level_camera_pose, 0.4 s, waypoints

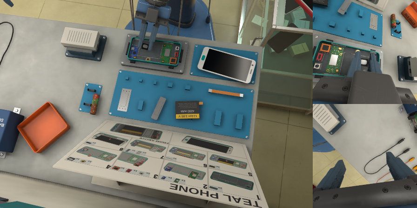R -499 573 420, 1 100 -10, -63 -7 -78, 94. L -100 719 387, -31 66 -69, -95 -22 22, 20. Base. Camera 1620, -9 96 26, 100 9 0
R375643355501600490437493422094 L475680347469566431405478522020 B500500500

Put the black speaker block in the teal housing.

L467682354467565432406473519019
